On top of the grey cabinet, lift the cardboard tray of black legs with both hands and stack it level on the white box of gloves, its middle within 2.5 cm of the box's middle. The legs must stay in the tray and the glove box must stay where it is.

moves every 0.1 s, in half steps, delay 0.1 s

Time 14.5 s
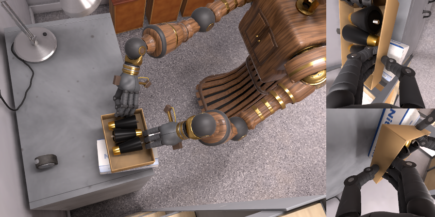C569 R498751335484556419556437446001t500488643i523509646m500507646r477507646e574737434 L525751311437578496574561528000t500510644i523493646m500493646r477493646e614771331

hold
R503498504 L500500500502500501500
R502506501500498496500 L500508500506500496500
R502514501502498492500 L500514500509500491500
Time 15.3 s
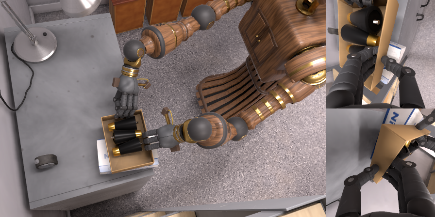C569 R498754335486558420553436444003t500487643i523510646m500507647r477507646e573734434 L525755311442582502578554532000t500509644i523493646m500493646r477493646e613770330

Rt500498500i500502500m500502500r500502500
Rt500497500i500503500m500503500r500503500
Rt500496500i500503499m500504499r500504499
Rt500493501i500506500m500510499r500510500
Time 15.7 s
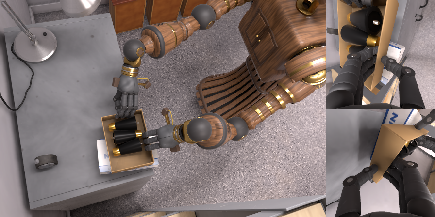C569 R498754335487558420554436445008t500484643i523513646m500510647r477510646e573734434 L525755311443582502578554532000t500509644i523493646m500493646r477493646e613769330

Rt500492501i500507500m500510499r500508500
Rt500496501i500507501m500506500
Rt500500501i500506501
R500498500500498500500t500501501i500501501
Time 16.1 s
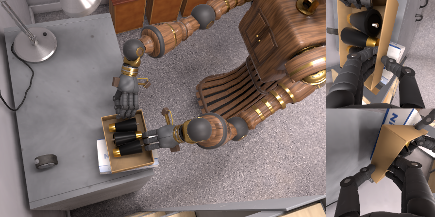C569 R498754335487558419554436445022t500479644i523520646m500519646r477518646e573734434 L525755311443582502578554532000t500509644i523493646m500493646r477493646e613769330

R500488500494496499500 L500498500502500496500
R499478502487492495500i500498500 L498498499504500493500
R498474508479486494500 L499498502503498495500
R497466514476486494500 L500498500
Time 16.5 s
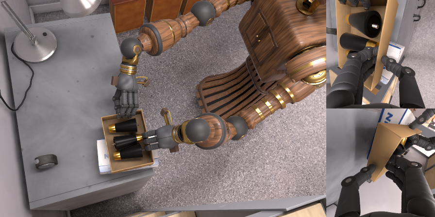C569 R498749336495548412555428457021t500480645i523519647m500519646r477518646e571728437 L524755311446584503580550534000t500509644i523493646m500493646r477493646e611767331

R500476518484490496500 L503498495500500500500t500481491i500512494m500513494r500513494
R504486522495496497500 L505498487
R507492526 L505500482
R509494527 L505500482499500502500
